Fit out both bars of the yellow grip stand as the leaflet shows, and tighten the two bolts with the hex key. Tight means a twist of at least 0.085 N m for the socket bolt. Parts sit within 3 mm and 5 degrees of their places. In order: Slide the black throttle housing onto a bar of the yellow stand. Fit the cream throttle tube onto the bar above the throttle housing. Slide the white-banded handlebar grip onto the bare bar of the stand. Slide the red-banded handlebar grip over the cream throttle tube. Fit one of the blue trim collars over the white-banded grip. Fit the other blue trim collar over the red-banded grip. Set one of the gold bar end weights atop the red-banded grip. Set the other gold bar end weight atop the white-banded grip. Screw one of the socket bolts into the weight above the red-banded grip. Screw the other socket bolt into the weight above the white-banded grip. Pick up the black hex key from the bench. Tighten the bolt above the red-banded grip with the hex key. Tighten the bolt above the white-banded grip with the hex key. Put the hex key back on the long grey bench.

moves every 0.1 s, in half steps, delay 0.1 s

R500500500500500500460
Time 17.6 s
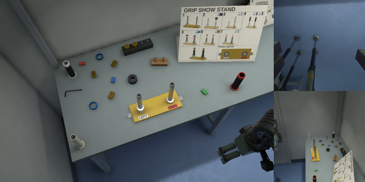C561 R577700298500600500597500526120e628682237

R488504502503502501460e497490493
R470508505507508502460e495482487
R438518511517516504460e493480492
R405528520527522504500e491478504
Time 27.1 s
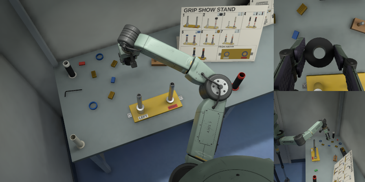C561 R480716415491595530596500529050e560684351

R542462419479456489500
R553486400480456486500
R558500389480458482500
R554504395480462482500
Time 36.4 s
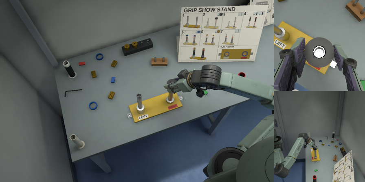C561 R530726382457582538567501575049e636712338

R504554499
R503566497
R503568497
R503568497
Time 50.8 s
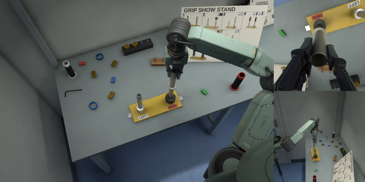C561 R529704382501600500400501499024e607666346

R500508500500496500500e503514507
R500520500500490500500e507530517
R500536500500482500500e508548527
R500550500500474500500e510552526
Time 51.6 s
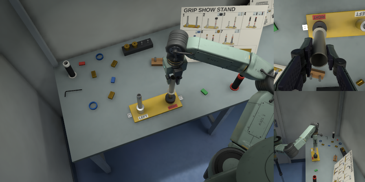C561 R529719382501600500404501473024e610678352

R500556500501468502500
R499546498501466502500
R500532500500468500500
R500520500500468500500
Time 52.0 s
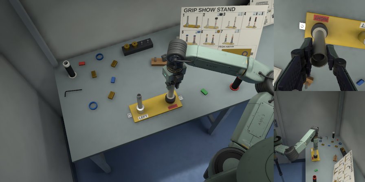C561 R529730382501600501413501451024e613685353

R500512500500470500500
R500508500500470500500
R498506501500478500500
R500504500500486500500
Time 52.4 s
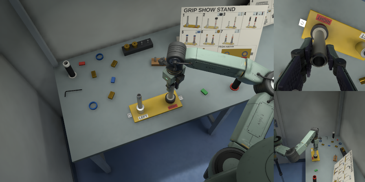C561 R529733382501600501425501434024e613688355

R500502500500494500500
hold
hold
R500502500500500500518
hold
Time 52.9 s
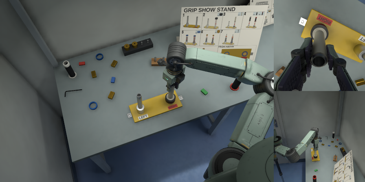C561 R529733382500600501428501431024e613689355

hold
hold
hold
hold
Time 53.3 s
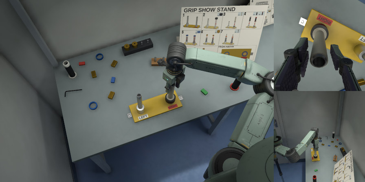C561 R529733382500600501428501431042e613689355

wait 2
R500488500
R498470501
R498442501
R498424501
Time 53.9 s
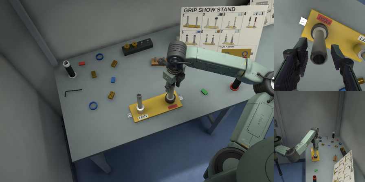C561 R529730382500600501428501431042e613688355

R490418502500506500500
R475428508500514500514
R445458519499530498500
R417486530499546498500
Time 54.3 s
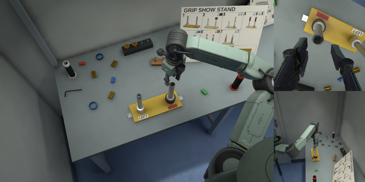C561 R526715383500600501425501434043e608679354

R396510536500560500500
R387522540501564502500
R383526541501566502500
R381526542500566500500
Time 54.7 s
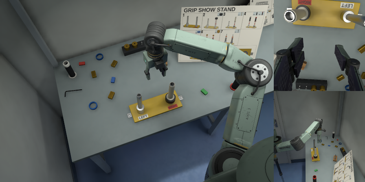C561 R507714390501600500406501467056e589673359

R381526542502568499500
R380526540503568501500
R381528542503568501500
R383528541503566501500
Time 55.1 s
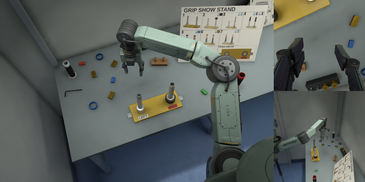C561 R483719398501600499401501514056e563674363

R385528541503564501500
R396524536503560501500
R421520529503546501500
R448514520504530500500
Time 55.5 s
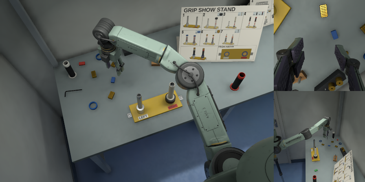C561 R460724406501600498417501555056e535680361

R477508511504514500500
hold
hold
hold
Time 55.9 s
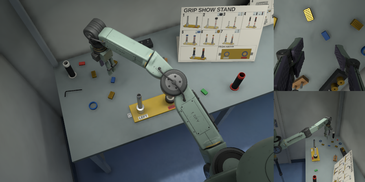C561 R453725409500600500425500566056e524684357

hold
B503504500
B507510500
B513517500
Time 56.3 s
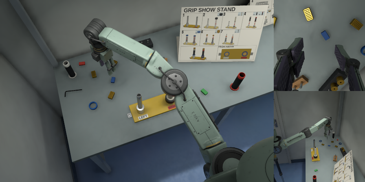C561 R453725409500600500425500566056e524683358

B518524500
B523530501
B527534501
B530538501
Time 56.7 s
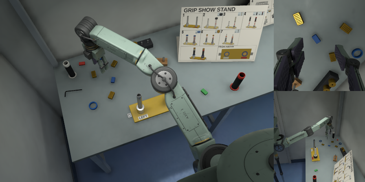C561 R442725413500600500425500566056e513683361

B531541500
B532542500
B532543500
B531540501
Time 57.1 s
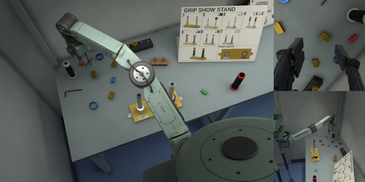C561 R422725419500600500425500566056e493683368

B530539501
R500500500 B527535501
B523530500
B518524500
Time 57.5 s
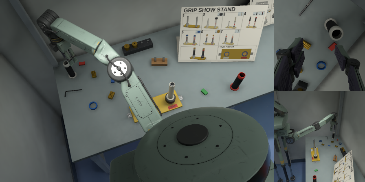C561 R402726426500600500425500566056e474683374

B513517500
B508510500
hold
hold
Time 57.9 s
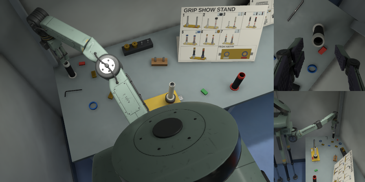C561 R393726429501600500425500566056e465683377

hold
hold
hold
hold
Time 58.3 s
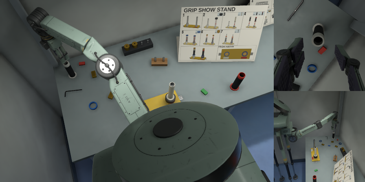C561 R393726429500600500425500566056e465683377

R501518502
R501538502
R501550504
R501544504
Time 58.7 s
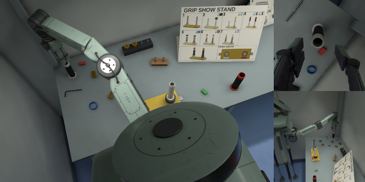C561 R393729429500600500425500566056e466685379

R501528502
hold
hold
hold
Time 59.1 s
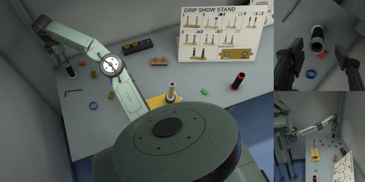C561 R393735429500600500425500566056e468687380

hold
R502504499498502501500
R504510499
R506524500
R504536500
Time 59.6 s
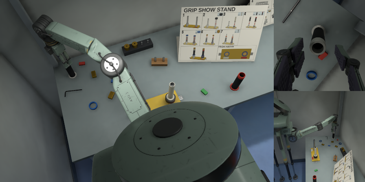C561 R394737429500600500425500567056e469687381

R504546499
R499544498
R500532500
R501518502
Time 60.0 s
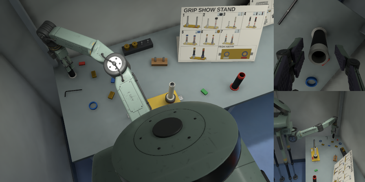C561 R394745429500600500425500567056e471690383

hold
hold
hold
R500500500500500500460
R500500500500500500460
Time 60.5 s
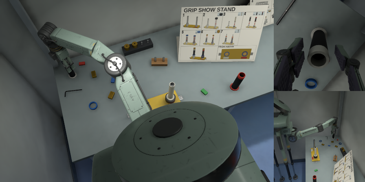C561 R394747429500600500425500567056e472691383

R500500500500500500460
R499500498500500500460
R499500498500500500460
R500500500500500500463
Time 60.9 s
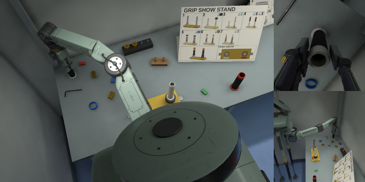C561 R394747429500600500425500567033e472691383

hold
hold
hold
hold
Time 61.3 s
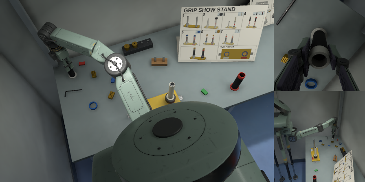C561 R394747429500600500425500567031e472691383

hold
hold
R500486500
R504470500
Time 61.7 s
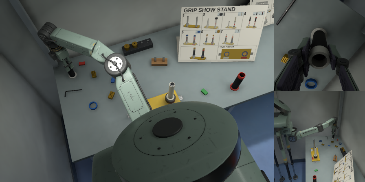C561 R394747429500600500425500567031e472691383

R519448495
R541432490
R572426481
R596430476
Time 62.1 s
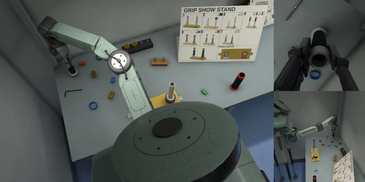C561 R400736428500600500425500567031e476686383

R605434472e621460507
R609434470498500501500e617470504
R609436470e611486499
R611434472e607488493
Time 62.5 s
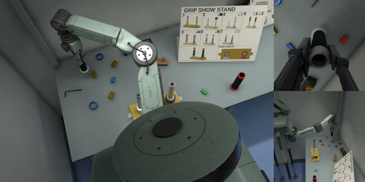C561 R421722422499600501425499567031e500677385

R611436472
R609436472497498499500
R609436472
R609436472
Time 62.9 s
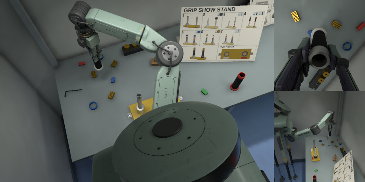C561 R443709416499600500425499566031e521672381

R607438471499500498500
R597442473
R574456480
R549472487
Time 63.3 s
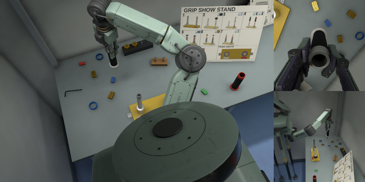C561 R464697410499600501425499566031e539667372

R522488496
R506496500
hold
hold
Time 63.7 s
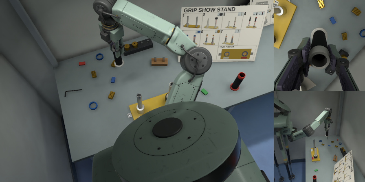C561 R468695409500600500425500566031e543666369

B496500500
B485500500
B468500499
B453500499
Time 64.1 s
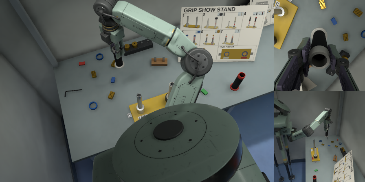C561 R469695406500600499425500566031e543666367

B444500498
B442500498
B445500498
B454500499
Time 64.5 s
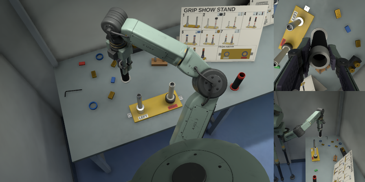C561 R478695384500600500425500566031e551666347

B468500500
B485500500
hold
R500504504
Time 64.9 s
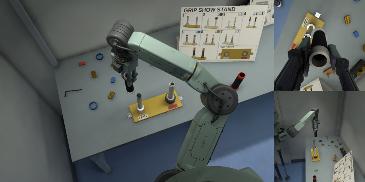C561 R482694373500600501425499566031e556666333

hold
hold
hold
hold
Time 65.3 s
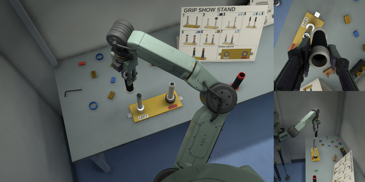C561 R481695374500600500425500566031e556666334

hold
hold
R507502497
R516506492
R531510486
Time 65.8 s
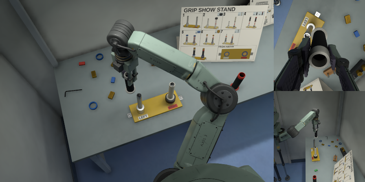C561 R482695373500600500425500566031e556666333

R540514480498500501500
R538518483
R531520486
R517516493
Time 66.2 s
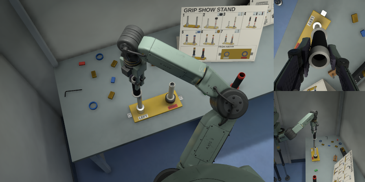C561 R490698370499600500425500567031e564668330

R506510498
hold
R500502500
hold
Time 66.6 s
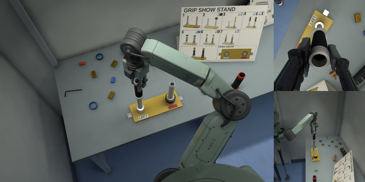C561 R491700369499600499425500566031e566670329

hold
R500502500500506500500
R499508503500520500500
R499512503500530500500
R498510501500534500500
